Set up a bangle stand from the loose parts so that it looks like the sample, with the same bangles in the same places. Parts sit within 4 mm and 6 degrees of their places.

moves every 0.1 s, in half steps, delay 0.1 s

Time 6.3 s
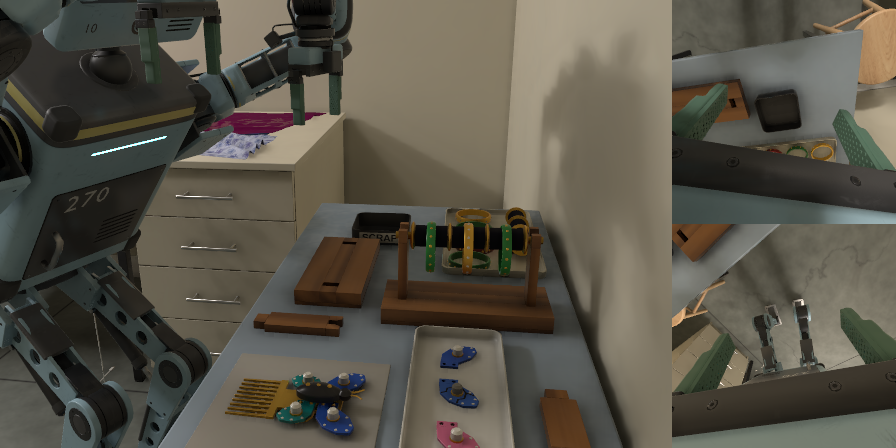C519 R446527496500600500447500415110e396509450 L492555560500600500553500585110e495524633

hold
B501499501
B503496502
B505493504
B508489507
B511486509
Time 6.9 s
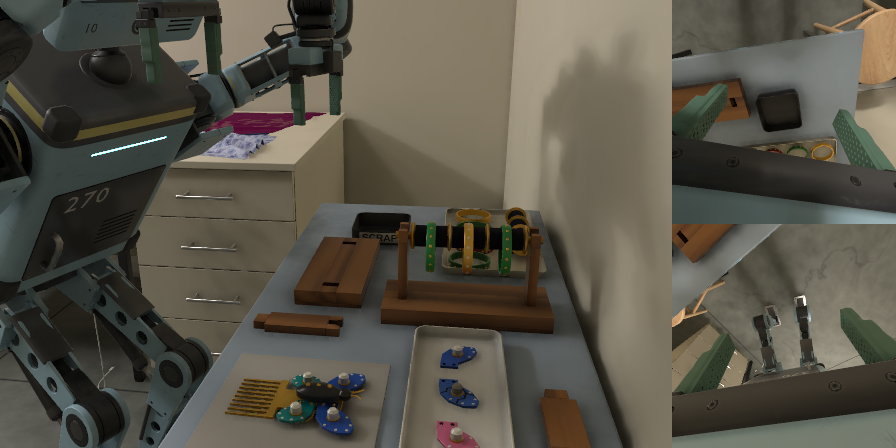C519 R446527495500600500447500415110e397509448 L492555559500600500553500585110e494524632

B513482511
B515479513
B518476515
B520473517
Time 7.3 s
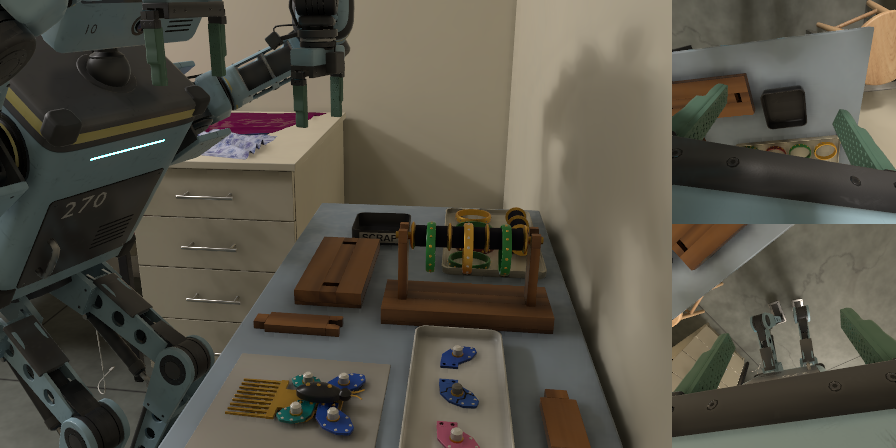C519 R450527489500600500450500413110e402509440 L493555554500600500550500587110e493524627

B522471518
B524469519
B525467521
B527465522
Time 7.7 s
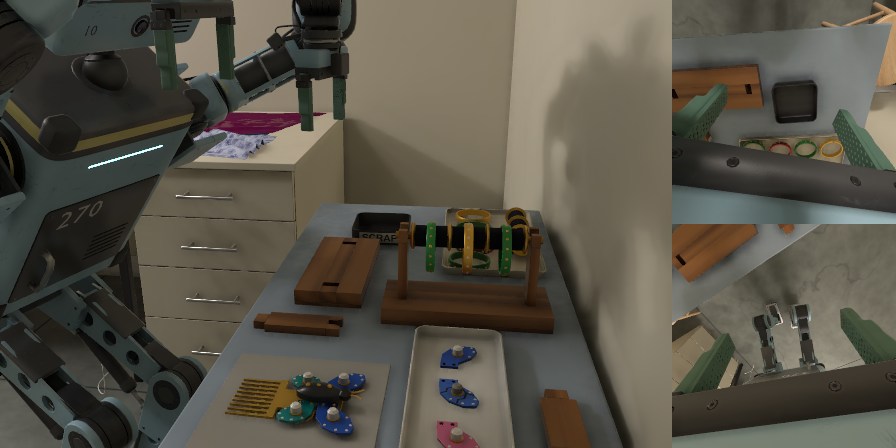C519 R455527477500600500455500411110e411509427 L495555545500600500545500589110e491524618

B527465523
B528463524
B529462524
B530462524
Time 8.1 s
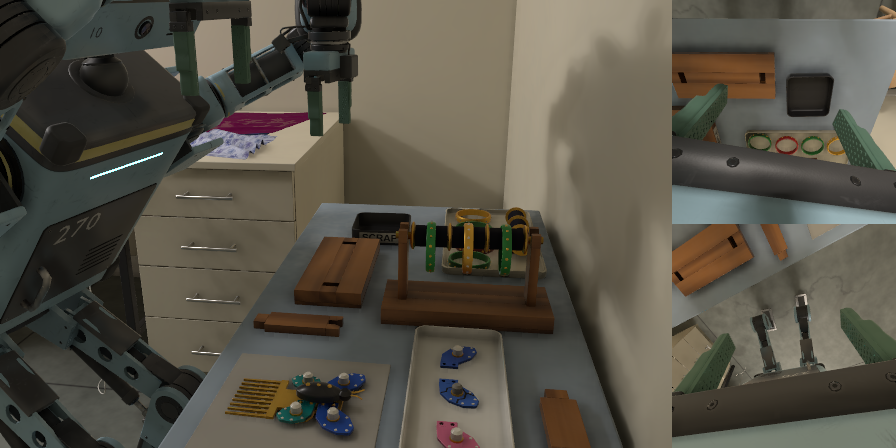C519 R465527463500600500462500408110e426509406 L499555534500600500538500593110e489524605

B529462524
B529462524
B528463523
B528464523
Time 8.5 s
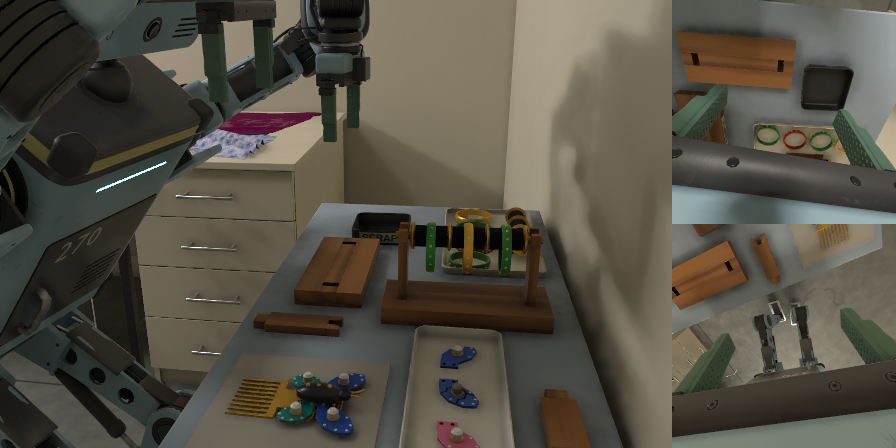C519 R474527451500600500468500405110e436509394 L503555524500600500532500595110e489524596

B527465522
B526466521
B524468520
B522471519
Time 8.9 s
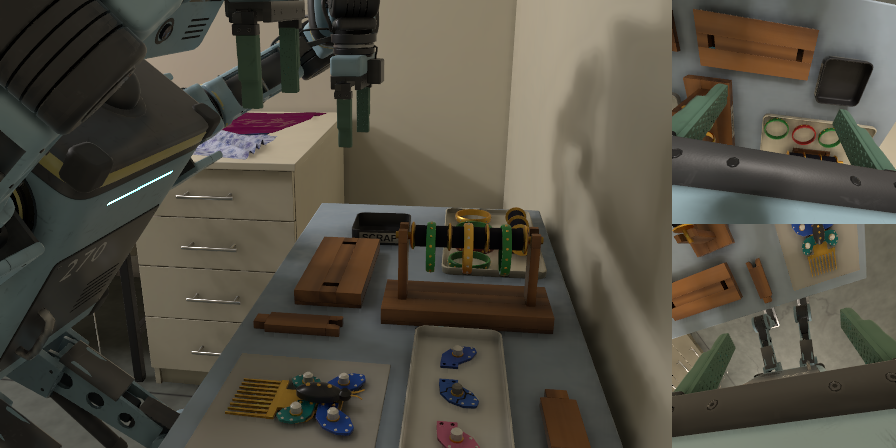C519 R485527438500600500475500403110e453509377 L509555512500600500525500597110e489524582

B520474517
B518476515
B516478513
B514481511
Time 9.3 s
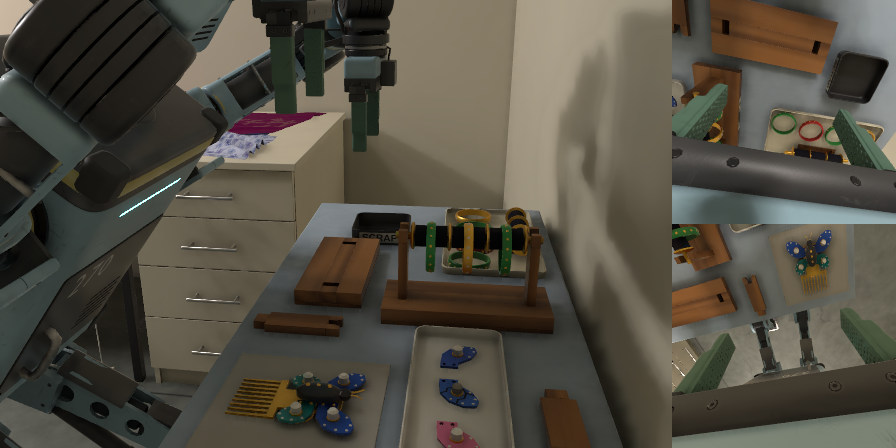C519 R492527431500600500479500402110e461509370 L512555506500600500520500598110e490524576

B511485509
B508489507
B506492505
B503496503
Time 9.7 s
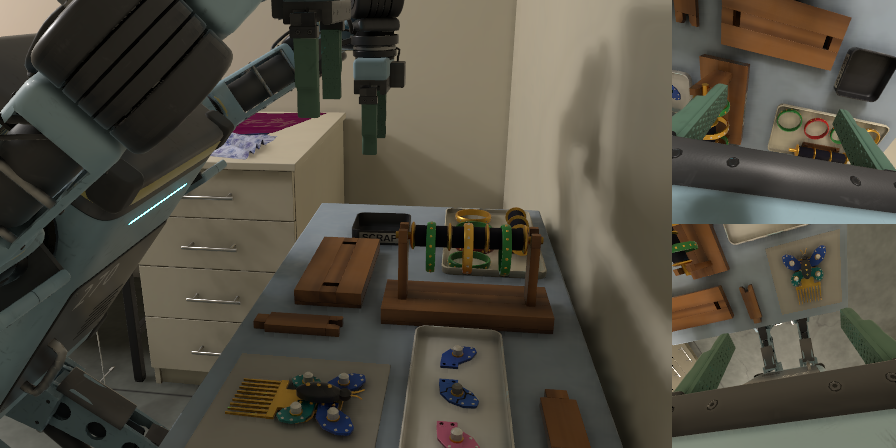C519 R496527426500600500482500402110e468509364 L515555502499600500518500598110e490524571

hold
hold
R508508498502506499460
R519522490506514499460
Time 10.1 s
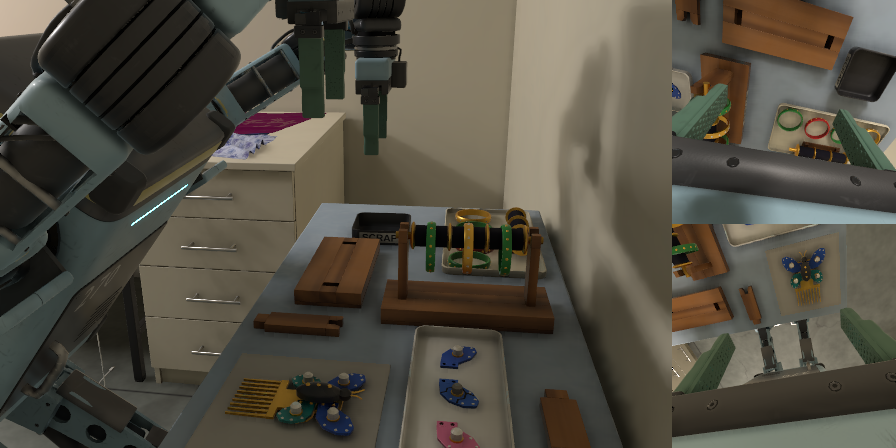C519 R497527425500600500482500402110e469510363 L515555502500600500517500599110e490524571

R538542477511528499460
R555560471516542500460
R565574465521550500471
R572580461523554501500
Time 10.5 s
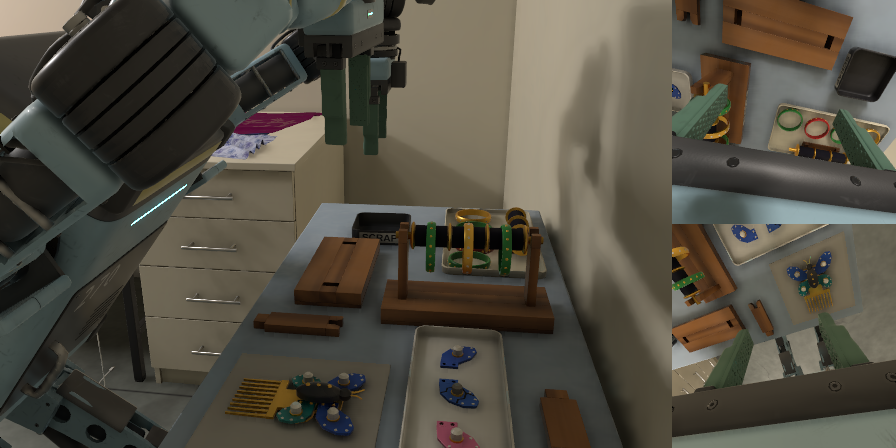C519 R507537420501600509459509409054e470519354 L515555502500600500517500599110e490524570

R574582460524556503500e494556451
R574582460523556506500e494552460
R574580460525556509500e495552466
R576582459526554511500
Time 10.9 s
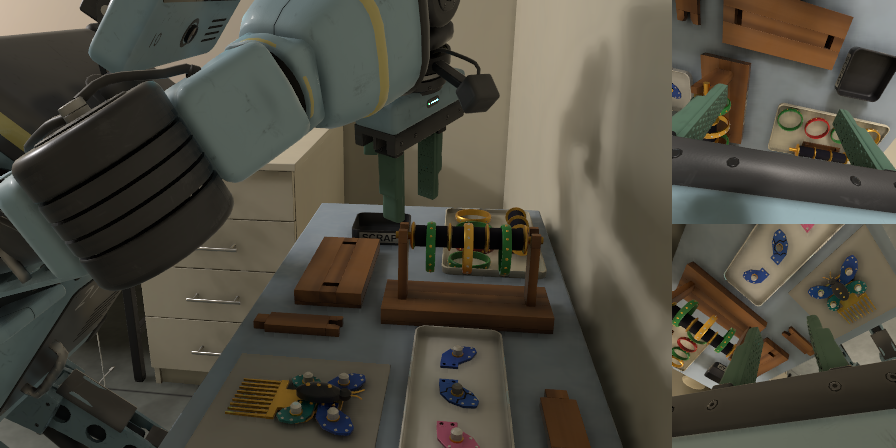C519 R523555412505597526425521437047e469531345 L515555502500600500517500599110e490524571

R576582459527554513500
R574580460525552514500
R574580460525552516500
R574578460526552518500
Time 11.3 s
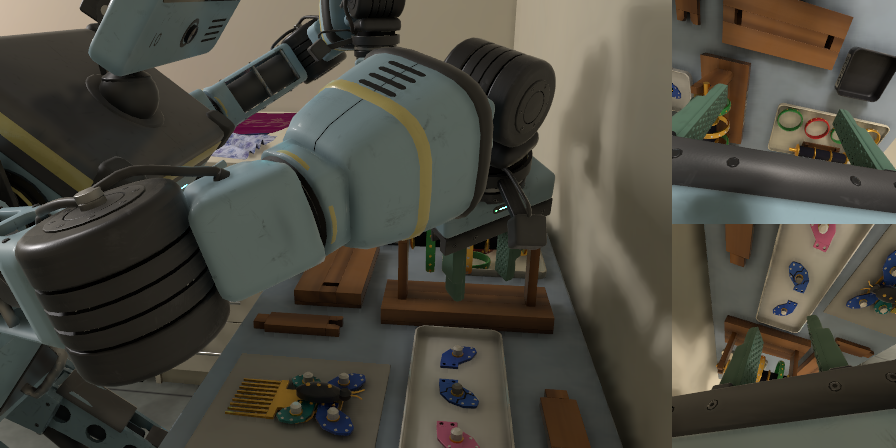C519 R540573403508590542405520477047e470543342 L515555502500600500517500599110e490524571

R569572463526546518500
R560564468523540517500
R545546478517528514500
R527526488509516509500
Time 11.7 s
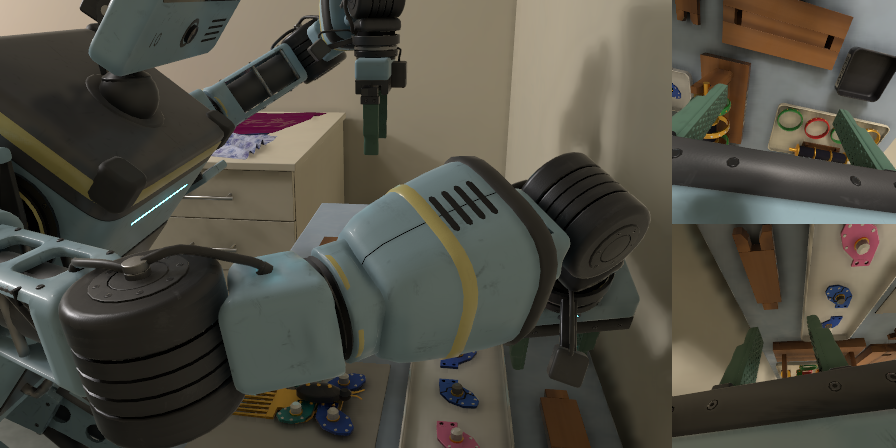C519 R553588395511583554401506511047e474553345 L515555501500600500517500599110e490524570

R512510493504508503500
R504502498
hold
hold
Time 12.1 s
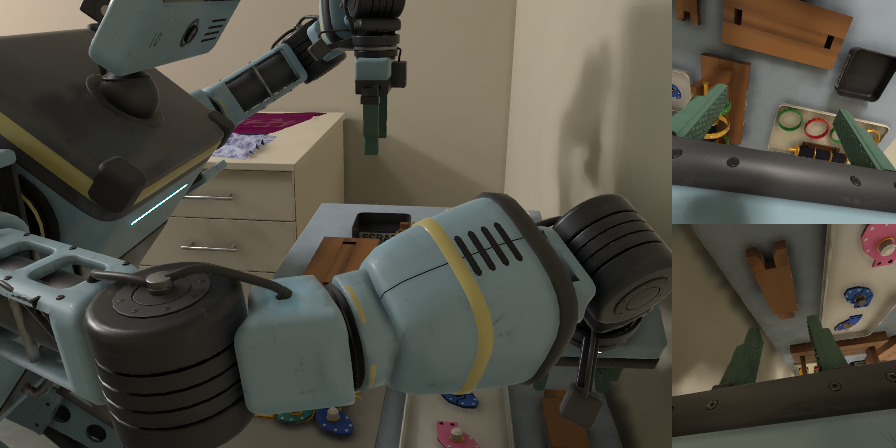C519 R556590394512582556401504517047e474554346 L515555502500600500517500599110e490524570

R499504503
R500508504
R503518510
R503524514
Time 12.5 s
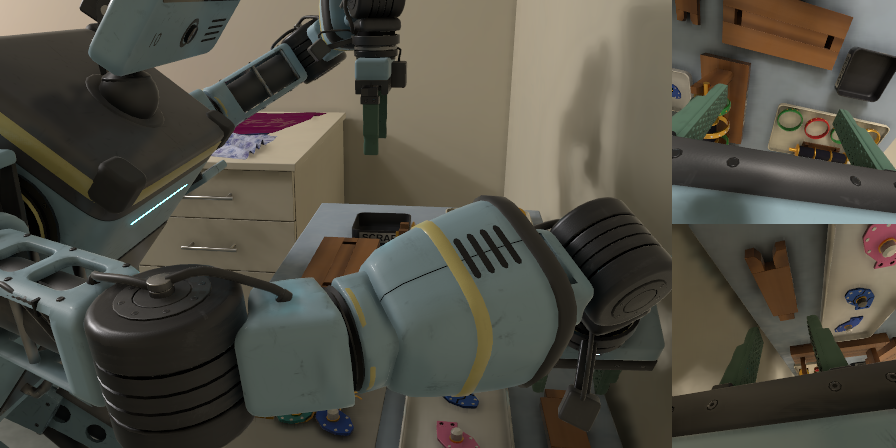C519 R556592395513582556401504517047e475555346 L515555502500600500517500599110e490524570

R505530518
R505532518
R505534518
R505532518
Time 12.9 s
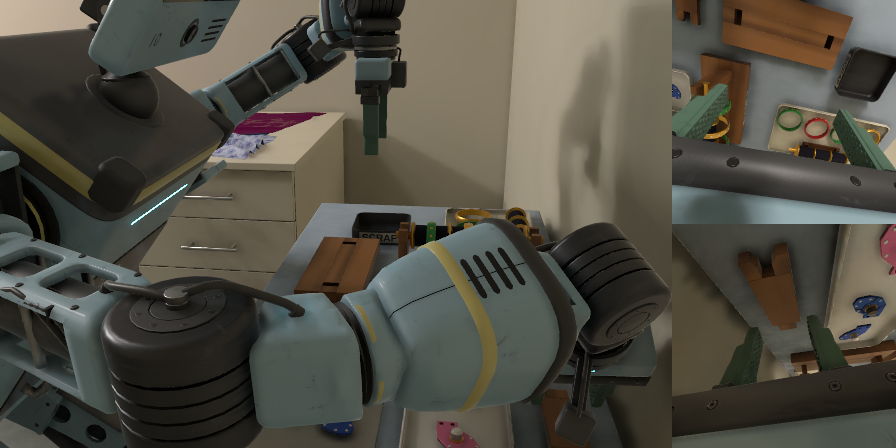C519 R557598399512582556401504517047e475557347 L515555502500600500517500599110e490524570

R505528518e504506507
R504526516
R504520512
R501512506
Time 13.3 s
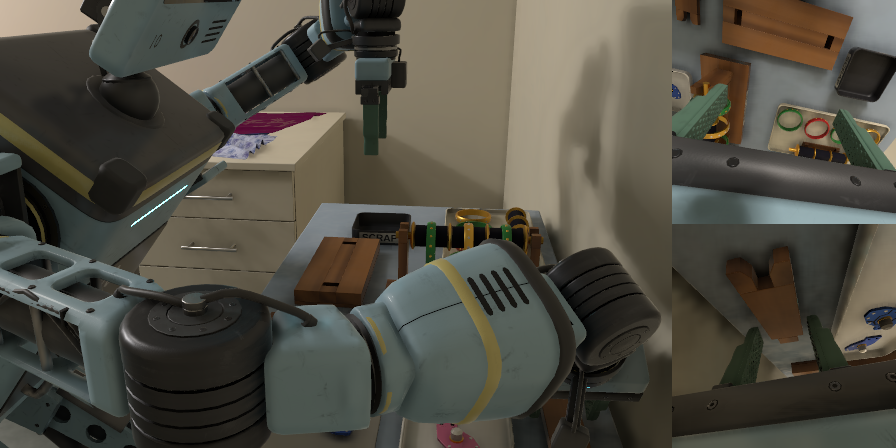C519 R558604402512582556401504517047e477559349 L515555502500600500517500599110e490524570

hold
hold
R500500500500500500479
hold
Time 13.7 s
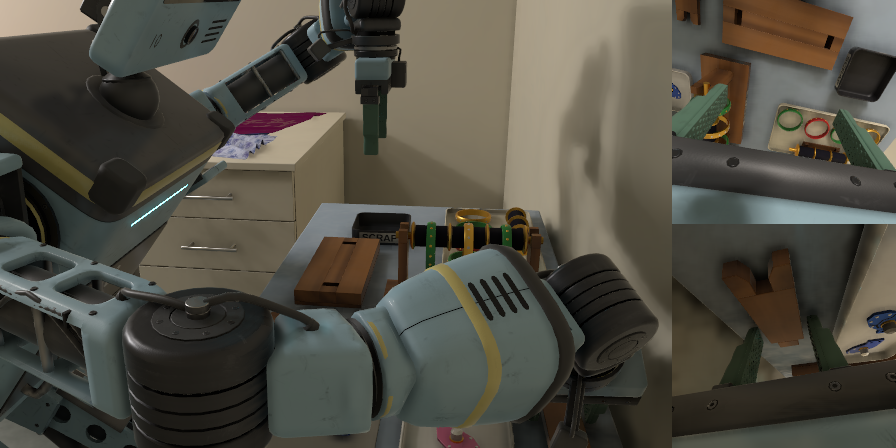C519 R558605403513582556401504517045e477560350 L515555502500600500517500599110e490524570

hold
hold
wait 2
R500486500
R499468503501502502500
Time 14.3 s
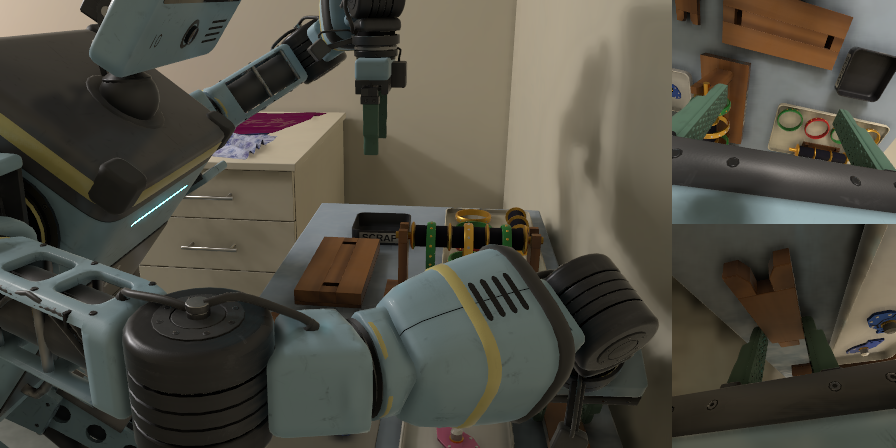C519 R558605403513582556401504517037e477560350 L515555502500600500517500599110e490524570

R493444508503508505500
R485430519507516512500
R470424537511532524500
R458430552515548535500
